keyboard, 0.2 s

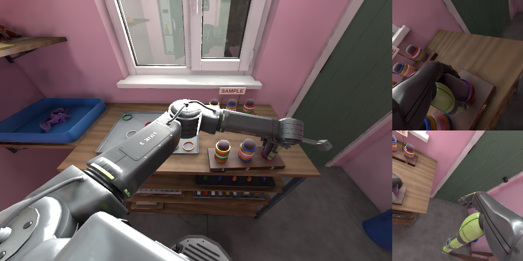R 518 154 163, 0 100 0, 39 0 92, 96, tips 15 -12 123, 21 106 124, 4 106 125, -13 107 122, -28 104 102. L 320 453 353, 0 100 -1, -45 -1 -89, 53, tips 16 -12 125, 21 -80 125, 4 -80 125, -13 -75 122, -28 -90 109. Base. Head 23 43. Camera 509, 0 68 73, 100 0 0

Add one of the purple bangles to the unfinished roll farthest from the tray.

L> f7 x15
